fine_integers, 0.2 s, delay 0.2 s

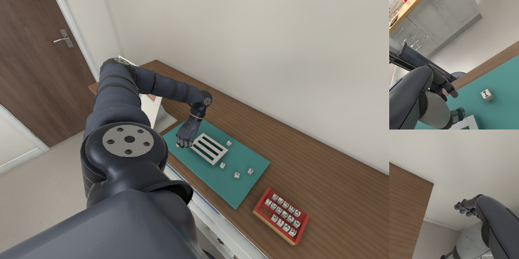R 485 -199 471, 0 0 -100, 100 0 0, 96, tips 15 -12 123, 21 106 124, 4 106 125, -13 107 122, -28 104 102. L 291 478 68, 0 -1 -100, 95 32 0, 10, tips 15 -29 124, 15 -65 125, 6 -43 74, -10 -41 66, -22 -39 60. Base. Head 59 47. Camera 91 68 652, 35 58 -73, 85 -52 0
48545,-19854,47079,-22224,-22196,4,9600,1494,-1205,12306,2111,10565,12424,395,10633,12532,-1254,10669,12163,-2815,10436,10223,29073,47784,6810,18225,25476,-92,1005,1531,-2873,12420,1526,-6454,12542,628,-4302,7359,-1029,-4070,6573,-2157,-3885,5951,0,0,0,10249,8227

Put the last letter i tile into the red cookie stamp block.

48583,-19877,47083,-22231,-22202,2,9600,1492,-1200,12307,2112,10562,12425,393,10631,12533,-1256,10666,12164,-2816,10434,10224,27520,52487,5540,18593,25285,65,975,1520,-2825,12414,1514,-6426,12534,617,-4313,7382,-1031,-4073,6588,-2148,-3929,5945,-1,2,3,10237,8225
